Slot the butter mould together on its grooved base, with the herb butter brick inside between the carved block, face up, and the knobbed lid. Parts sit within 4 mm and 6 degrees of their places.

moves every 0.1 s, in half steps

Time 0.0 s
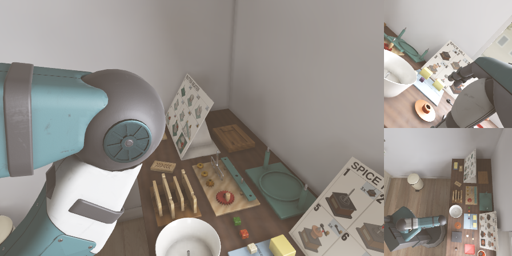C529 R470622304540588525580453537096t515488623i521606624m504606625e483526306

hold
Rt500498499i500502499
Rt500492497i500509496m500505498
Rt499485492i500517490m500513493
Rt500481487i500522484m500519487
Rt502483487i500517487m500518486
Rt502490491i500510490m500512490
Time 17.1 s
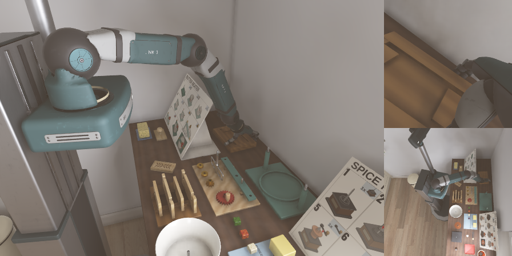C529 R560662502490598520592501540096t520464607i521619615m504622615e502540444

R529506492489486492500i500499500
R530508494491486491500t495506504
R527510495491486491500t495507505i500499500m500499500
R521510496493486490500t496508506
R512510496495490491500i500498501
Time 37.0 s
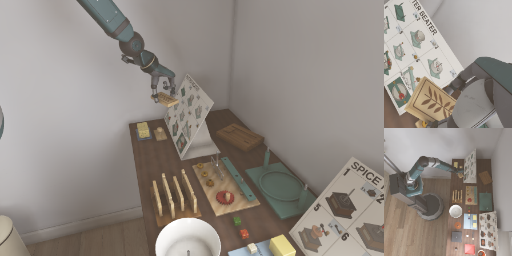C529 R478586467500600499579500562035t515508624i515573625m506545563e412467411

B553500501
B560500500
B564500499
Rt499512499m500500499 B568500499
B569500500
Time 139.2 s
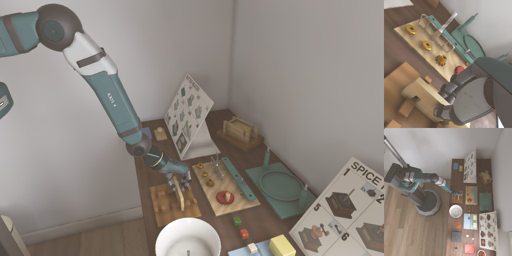C529 R488650414501600495596500528007t515533625i524555626m507556626e428516397

Rt501510497i499496498m500497498
Rt501516495i498495497m499496497
Rt501516495i498494497m499494497
Ri498492497m499493497
Rt502514495
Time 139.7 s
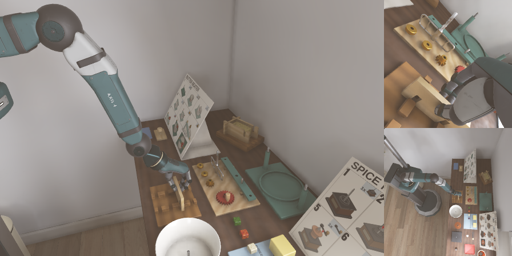C529 R488650414501600495596500528005t515536624i523556625m506556625e428516397

hold
hold
R500478500
R500454500
R500430500
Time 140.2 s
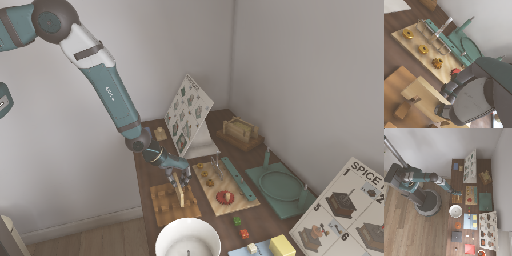C529 R488644414502600495596500528005t515536624i523556626m506556625e428512397

R500414500
R503402496
R504398491
R507396487500502500500
R510396484500504500500
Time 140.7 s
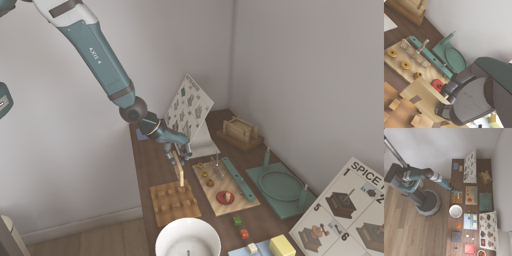C529 R489618412502600495596499527005t515536624i523556626m506556625e421490395

R511396481
R512398480499504503500
R512398480501504502500
R512396480500504500500
R511396481500504500500
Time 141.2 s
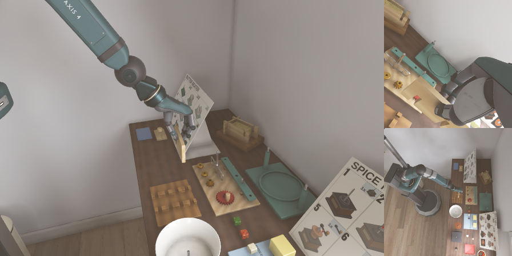C529 R492590407502600495597499523005t515536624i523556626m506556625e409472390

R511398481
R510414484499504503500
R509432487
R505460493
hold
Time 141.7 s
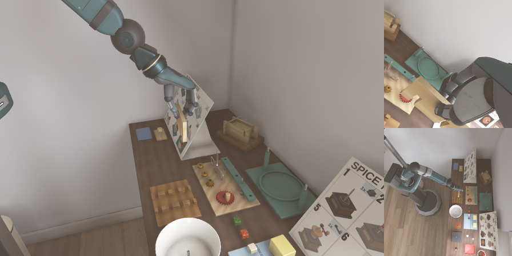C529 R494573404501600495598500521005t515536624i523556626m506556625e400463387

hold
hold
hold
hold
B500500505
B500500513
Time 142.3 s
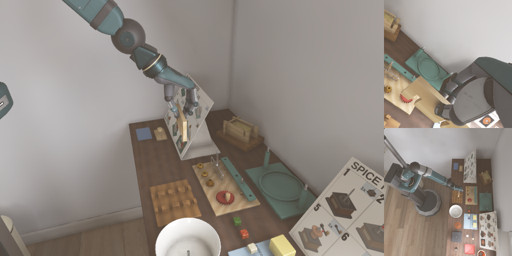C529 R494573405501600495597501522005t515536624i523556626m506556625e400463387

B500500524
B500500533
B500500542
R498500501 B500500550
B500500558
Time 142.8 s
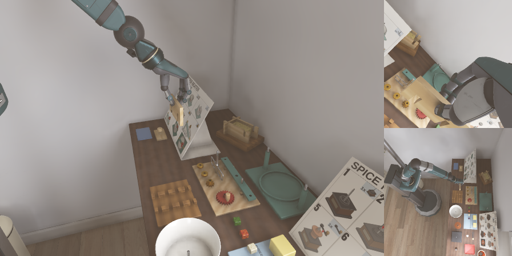C529 R488573429501600495593501536005t515536624i523556626m506556625e398463396

R499498503 B500500564
B500500569
B500500575
B500500578
R498500501 B500500582
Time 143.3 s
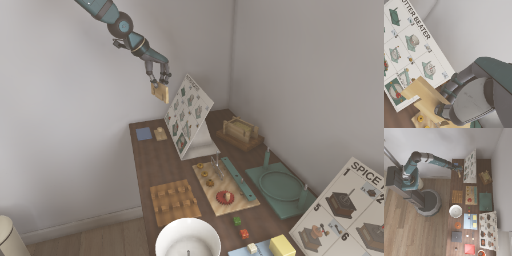C529 R469573469503600496580501560005t515536624i523556626m506556625e391463413

B500500583
B500500584
B500500582
B499500581
R500500500502500499500 B499500578
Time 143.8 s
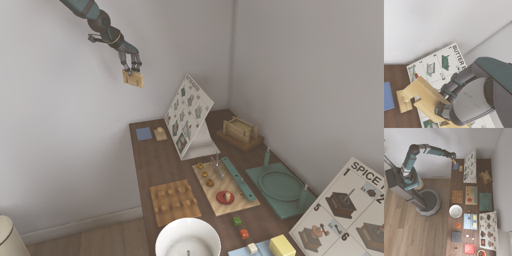C529 R435573506504600497558500581005t515536624i523556626m506556625e378463429

Rt500514495i499492497 B500500573
R500498500 B500500568
B500500563
B500500555
R501498497 B500500547
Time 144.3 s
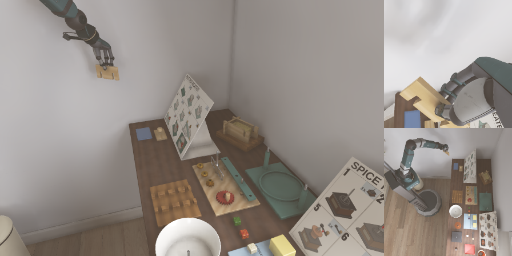C529 R403573527505600498538500592005t515536624i524556625m506556625e364463439

R502500499 B500500539
B500500531
R500500500 B500500521
R502500499 B500500511
R504500498 B502500501
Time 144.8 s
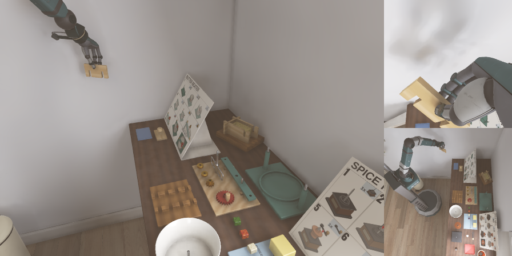C529 R390573532505600499530500595005t515536624i524556625m506556625e358463442

B508500491
B518500480
B528499470
R504502504498500501500 B537499460
Rt502514495 B545498452
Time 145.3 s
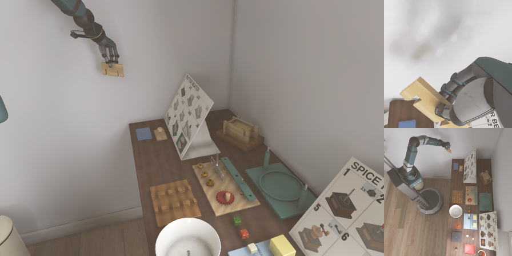C529 R412573537505600498539500592005t515536624i524556625m506556625e369463449

B553497445
R504502500 B558497439
B563496436
B567496431
B570495429
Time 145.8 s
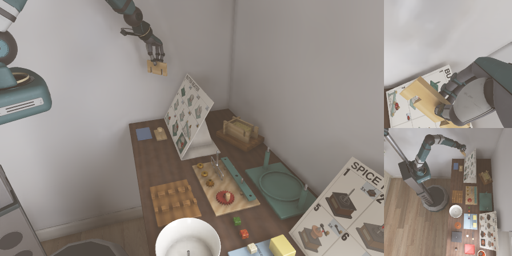C529 R466573540504600496560500580005t515536624i524556625m506556625e402463465

B572495427
B571495428
B568496431
B565496433
B561496437
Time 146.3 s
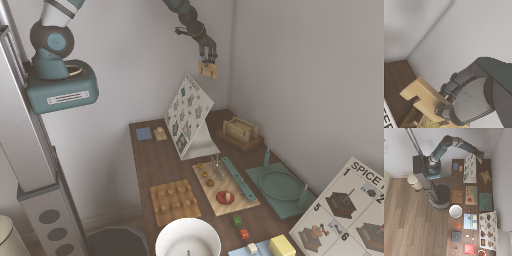C529 R525573529503600495579500562005t515536624i524556625m506556625e443463473

B556497443
B549497452
B541498459
R497496499 B532498468
R496496500 B523499477
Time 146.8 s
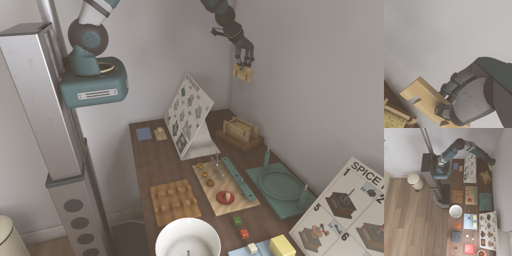C529 R559573515502600495588500548005t515536624i524556625m506556625e472463472

B513499487
R496498500
hold
hold
hold
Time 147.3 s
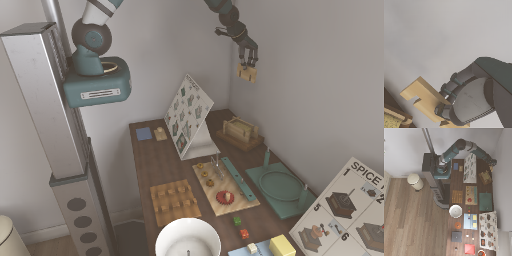C529 R561573514502600495588500547005t515536624i524556625m506556625e475463472

R503502501
hold
hold
hold
hold
